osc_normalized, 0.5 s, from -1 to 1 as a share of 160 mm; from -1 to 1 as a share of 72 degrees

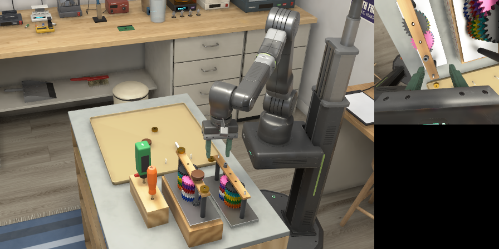R 376 399 156, 0 1 -100, 100 2 0, 54. Base. Camera 657 1629 1084, -12 -83 -55, -99 12 3

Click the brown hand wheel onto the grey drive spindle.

[0.386, -0.609, -0.138, -0.003, 0.001, -0.268, 0.01, 0.000, 0.000, 0.000]
